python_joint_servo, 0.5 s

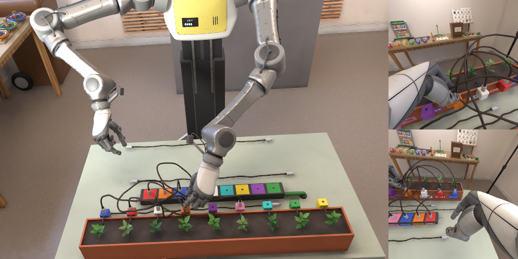R joints 49 78 -80 118 29 -41 114, 611 -313 184, 6 44 -90, 92 -37 -12, 12, tips 15 31 134, 17 71 135, 7 47 80, -11 44 72. L joints 69 15 -86 51 51 -25 84, 826 -79 134, 0 -50 -87, -100 0 -1, 0, tips 17 -40 135, 18 -58 136, 7 -47 74, -11 -45 66. Torso joints 802. Base. Camera 1483 -13 995, -76 -3 -65, 1 100 -6
right.servo_j([0.850, 1.358, -1.389, 2.059, 0.501, -0.711, 1.994])
right.gripper.move(0.012)
right.move_thumb(0.015, 0.031, 0.134)
right.move_index(0.017, 0.071, 0.135)
right.move_middle(0.007, 0.047, 0.080)
right.move_ring(-0.011, 0.044, 0.072)
left.servo_j([1.212, 0.258, -1.498, 0.886, 0.888, -0.440, 1.468])
left.gripper.move(0.000)
left.move_thumb(0.017, -0.040, 0.135)
left.move_index(0.018, -0.058, 0.136)
left.move_middle(0.007, -0.047, 0.074)
left.move_ring(-0.011, -0.045, 0.066)
torso.move(0.802)
base.move(0.000, 0.000, 0.000)

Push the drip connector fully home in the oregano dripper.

right.servo_j([1.246, 1.136, -1.512, 1.677, 1.389, -0.705, 1.387])
right.move_index(0.016, 0.071, 0.135)
right.move_ring(-0.011, 0.044, 0.071)
left.servo_j([1.223, 0.269, -1.523, 0.911, 0.874, -0.442, 1.510])
left.move_thumb(0.018, -0.050, 0.132)
left.move_index(0.019, -0.048, 0.133)
